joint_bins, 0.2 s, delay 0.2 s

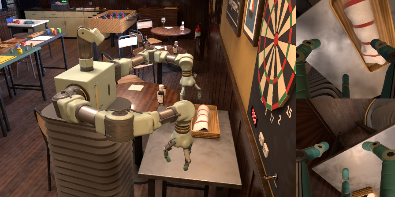R joints 100 31 -102 94 -113 99 83, 527 -152 150, 0 0 -100, -61 80 0, 80, tips 0 -48 147, 42 24 147, -42 24 147. L joints 90 77 -86 106 -127 107 3, 438 465 152, 11 2 -99, 98 15 11, 116, tips 0 66 147, 57 -33 147, -57 -33 147. Torso joints 396. Base. Camera 703 -1064 876, -30 85 -43, 95 32 -1

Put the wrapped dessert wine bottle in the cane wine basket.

128 128 128 128 128 128 128 145 128 128 128 128 128 128 128 128 128 128 128 128 128 128 129 128 208 128 128 128 128 128 128 128 128 128 128 128 128 128
